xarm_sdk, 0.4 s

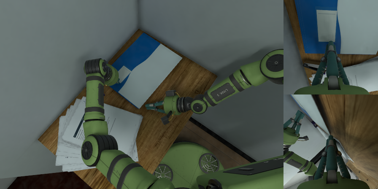R 422 192 778, 30 81 -50, -17 -47 -87, 2. L 576 310 786, 18 -23 -96, -39 -91 15, 2. Camera 190 265 1589, 34 -6 -94, -22 -98 -1
right.set_servo_cartesian([421.6, 192.2, 778.0, -120.1, -0.1, -20.0])
right.set_gripper_position(15)
left.set_servo_cartesian([575.9, 310.3, 786.3, 171.3, -14.8, -20.9])
left.set_gripper_position(15)

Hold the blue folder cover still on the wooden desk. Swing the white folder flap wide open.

right.set_servo_cartesian([435.9, 201.7, 761.1, -120.1, 0.0, -20.2])
right.set_gripper_position(3)
left.set_servo_cartesian([569.1, 302.8, 768.9, 171.3, -14.8, -20.9])
left.set_gripper_position(1)
